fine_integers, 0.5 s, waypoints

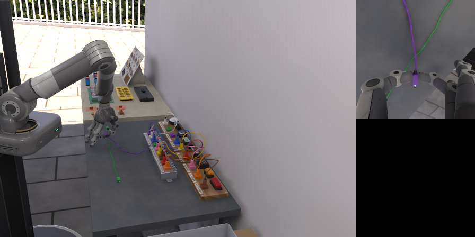R 266 398 46, 0 0 -100, -56 -83 -1, 9, tips 0 -18 157, 30 102 173, 0 15 160, -30 98 175. Base. Camera 910 -1108 863, -15 91 -39, 98 19 6
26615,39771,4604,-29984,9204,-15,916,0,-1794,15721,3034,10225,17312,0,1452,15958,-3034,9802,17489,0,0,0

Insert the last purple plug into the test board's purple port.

26845,39776,6112,-29995,9215,-9,0,0,-1353,15526,3034,9742,17551,0,765,15567,-3034,9448,17621,-5,0,1
